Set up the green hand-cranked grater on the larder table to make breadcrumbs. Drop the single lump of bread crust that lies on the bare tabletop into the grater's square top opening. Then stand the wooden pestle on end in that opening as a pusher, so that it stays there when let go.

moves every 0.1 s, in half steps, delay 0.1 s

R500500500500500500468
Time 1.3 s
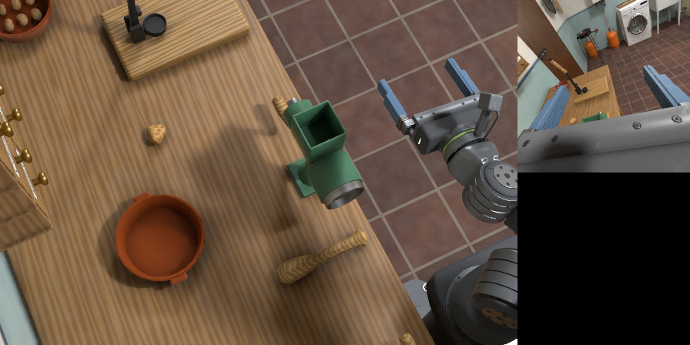C569 R560786400461517590592513537110

R492506504498498498500
R478516510498496498500
R452534521494492494500
R429552532490486492500
R403566538486482490500
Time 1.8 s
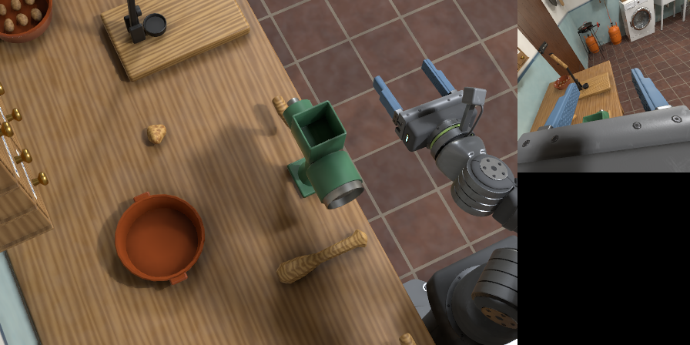C569 R551793404456523587590511542078

R395574540484480488500
R385578541484480486500
R387574537486482488500
R383574533486484486500
R379578533486486484500
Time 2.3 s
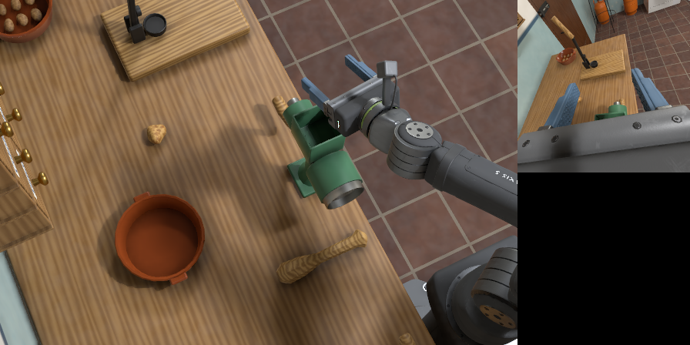C569 R521813414447541574583508555078

R385576527490488486500
R383582525490488486500
R388582517490490488500
R386590513490490488500
R392590504492492488500
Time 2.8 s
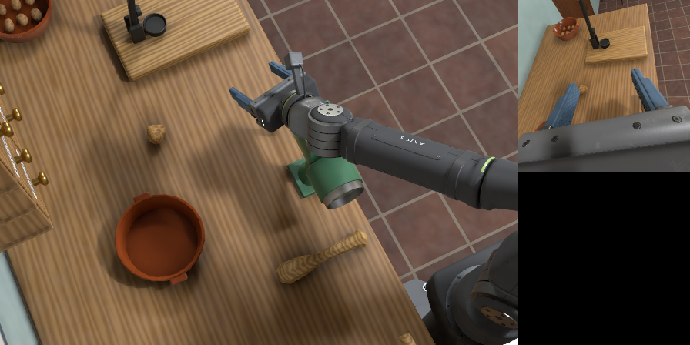C569 R490835420446555564578503562078

R396594500492494488500
R398598496492494490500
R400602494492496490500
R404604492494496492500
R406606494496498494500
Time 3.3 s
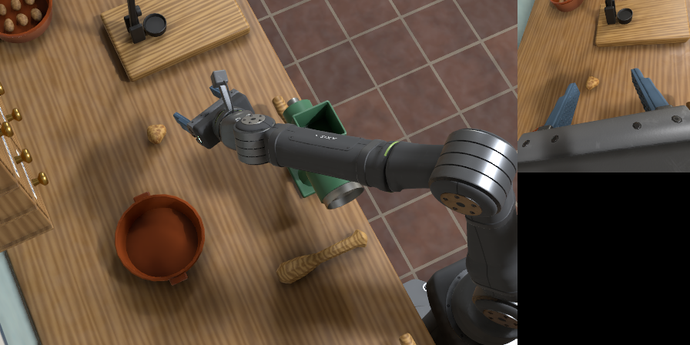C569 R463862420450564558576500565078

R414604498496498496500
R426600502496498496500
R446580505
R466556505
R486528504
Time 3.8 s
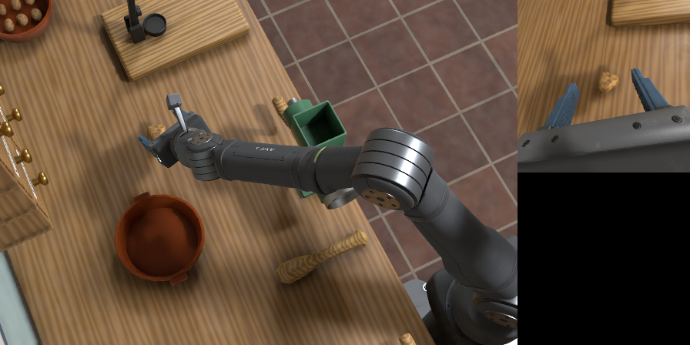C569 R446885420451567556575500566078

R494512502
R500500502
hold
hold
hold
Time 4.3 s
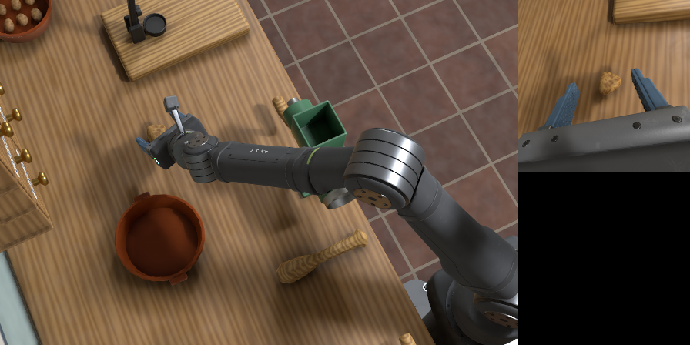C569 R446887421451567556575500566078

R498508502
R496520504
R492538510
R490548512
R490546512
R492534508
